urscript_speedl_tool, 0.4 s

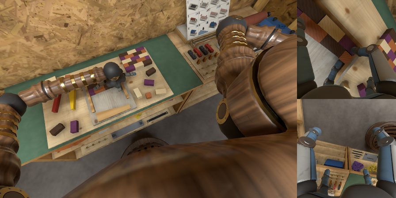R 679 608 245, 0 100 0, -100 0 10, 195, tips 0 -110 179, 109 0 179, 0 109 179, -109 0 179. L -227 768 491, -18 91 37, -38 -41 83, 48, tips 0 34 179, 143 0 160, 0 -34 179, -139 0 164. Base. Camera 836, 0 91 42, 100 0 0

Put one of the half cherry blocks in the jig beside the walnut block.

speedl(in_tool([0.000, 0.000, 0.000, 0.00, 0.00, 0.00]), a=5) # right
rq_move(0) # right
set_thumb([0.000, 0.000, 0.000]) # right
set_index([0.000, 0.000, 0.000]) # right
set_middle([0.000, 0.000, 0.000]) # right
set_ring([0.000, 0.000, 0.000]) # right
speedl(in_tool([0.000, 0.008, 0.005, -0.04, -0.01, -0.01]), a=5) # left
rq_move(192) # left
set_thumb([0.000, 0.000, 0.000]) # left
set_index([0.002, 0.000, -0.002]) # left
set_middle([0.000, 0.000, 0.000]) # left
set_ring([0.007, 0.000, 0.006]) # left
set_base([0.000, 0.000, 0.000])
